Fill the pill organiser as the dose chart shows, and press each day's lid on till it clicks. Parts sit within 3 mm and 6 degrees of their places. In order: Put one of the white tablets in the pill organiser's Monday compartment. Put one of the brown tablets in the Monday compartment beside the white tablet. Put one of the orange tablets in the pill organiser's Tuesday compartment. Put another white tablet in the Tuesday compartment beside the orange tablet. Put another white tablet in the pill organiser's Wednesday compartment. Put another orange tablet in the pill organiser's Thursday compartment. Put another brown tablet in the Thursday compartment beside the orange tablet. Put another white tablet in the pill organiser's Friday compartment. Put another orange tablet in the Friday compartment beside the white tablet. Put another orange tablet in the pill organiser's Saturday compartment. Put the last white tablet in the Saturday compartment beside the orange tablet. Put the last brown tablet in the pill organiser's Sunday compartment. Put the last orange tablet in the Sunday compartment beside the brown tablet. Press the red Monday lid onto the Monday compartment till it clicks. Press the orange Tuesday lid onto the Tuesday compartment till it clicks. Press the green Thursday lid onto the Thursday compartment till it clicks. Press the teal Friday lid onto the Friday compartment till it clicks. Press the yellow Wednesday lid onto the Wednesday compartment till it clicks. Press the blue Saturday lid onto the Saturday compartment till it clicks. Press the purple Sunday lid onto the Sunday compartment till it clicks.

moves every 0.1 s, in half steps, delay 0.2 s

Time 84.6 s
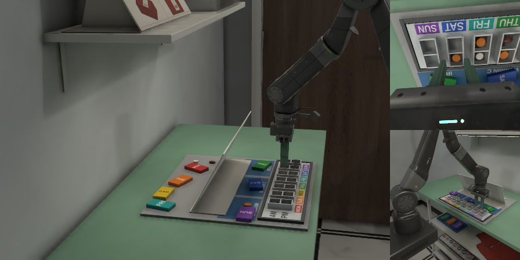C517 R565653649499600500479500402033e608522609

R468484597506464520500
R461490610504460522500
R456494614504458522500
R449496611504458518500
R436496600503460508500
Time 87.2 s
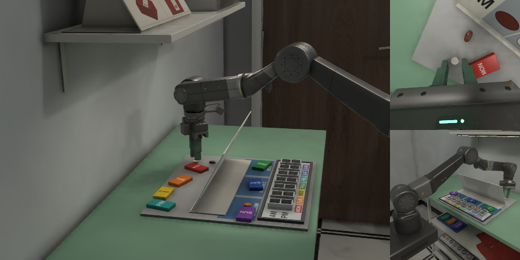C517 R496659675500600500541500409025e568571624

R502504500
R502500498500500500497
R502498498500500500497
R502498498500500500497
R502498500500500500497
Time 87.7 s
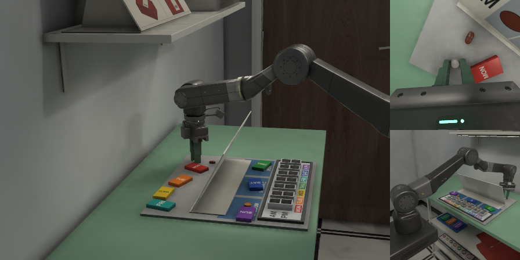C517 R496661675500600500541500409020e568572625

R502498498500500500496
hold
hold
R500496500
R502484500
R504474500
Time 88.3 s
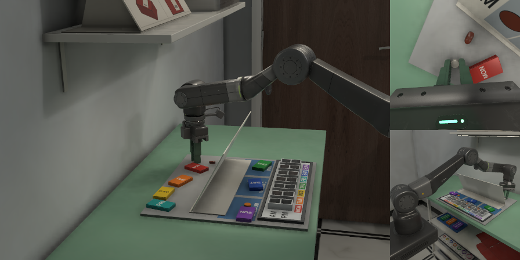C517 R496661675500600499541499409015e568572625

R510474503
R519482512500500502500
R543478530498500504500
R568470548496498504500
R592472562495496506500
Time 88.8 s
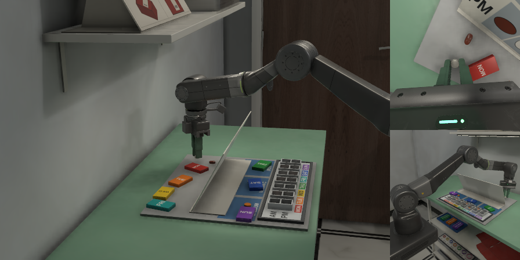C517 R498657676500600500541500409015e570569625

R602478566493498509500
R608480563495500508500
R611484551495502508500
R610490521497506512500
R605494489501514512500
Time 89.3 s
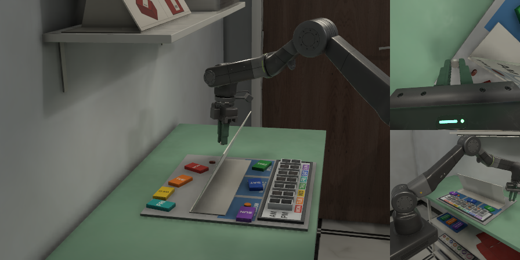C517 R521651692493600494542498409015e585554635

R600496453503522510500
R594498426503530506500
R582498405502536498500
R571500392501538492500
R565502386499538486500
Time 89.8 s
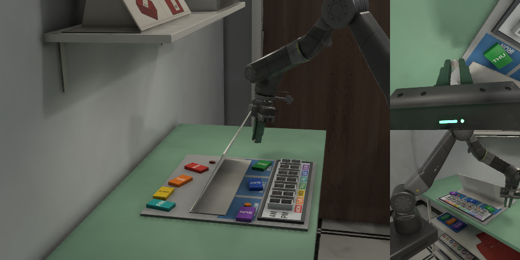C517 R549650687482598497527502404015e604534631

R560504384497538484500
R555508389497538484500
R548512400497534484500
R536514427497526488500
R524514452497518492500
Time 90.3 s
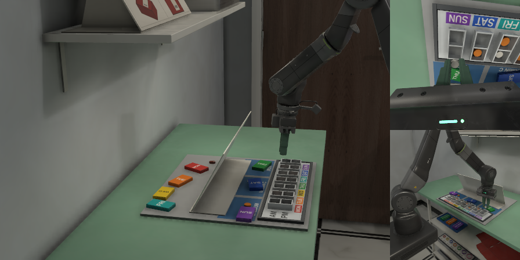C517 R567651658493600501491500400015e612521613

R514510475497510494500
R505506488
hold
hold
R502498500
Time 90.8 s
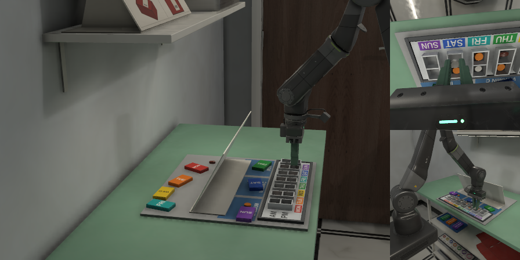C517 R572654646500600500477500403015e611520608

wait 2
R502504500
R502510500
R502510498
R502506498500500500518
hold
